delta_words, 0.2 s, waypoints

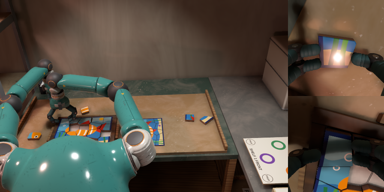R -431 857 1110, -2 100 0, 95 2 30, 41, tips 0 -29 130, 12 28 131, -12 30 131. L -524 873 1286, 1 100 -1, 54 -1 -84, 41, tips 0 30 130, 12 -28 131, -12 -28 131. Base. Camera 900, -2 55 84, 100 4 0

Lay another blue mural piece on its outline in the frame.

R up 4 open 4t500498500i500502500m500501500 L up 4 close 14t500488495i500509496m500509496 B500500500
